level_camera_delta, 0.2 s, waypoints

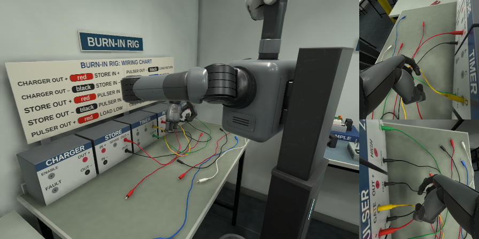R 19 385 1092, -61 78 -16, 73 63 25, 12, tips 17 26 108, 26 67 109, 6 44 75, -13 40 66. L -66 378 942, -25 91 32, -13 -36 92, 13, tips 17 -26 107, 26 -67 109, 6 -43 75, -13 -41 66. Base. Camera 495, 0 33 94, 100 0 0

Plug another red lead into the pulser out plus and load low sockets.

R510505500506513495501t500500500i500500500m500500500r500500499 L497501477497482501501t501500500i500500500m500500500r500500500 B500500500
